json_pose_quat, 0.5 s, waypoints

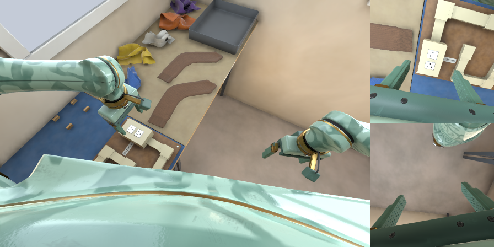R 277 -299 114, -1 0 -100, 0 100 0, 110. L 316 222 170, 1 0 -100, -93 36 -1, 84. Base. Camera 92 8 644, 45 6 -89, 14 -99 0
{"right": {"position": [0.277, -0.299, 0.114], "rotation": [0.003, -0.001, -1.000, 0.000], "gripper": 0.110}, "left": {"position": [0.316, 0.222, 0.170], "rotation": [0.003, -0.564, 0.826, -0.005], "gripper": 0.084}, "base": [0.000, 0.000, 0.000]}

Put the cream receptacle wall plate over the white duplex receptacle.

{"done": true}
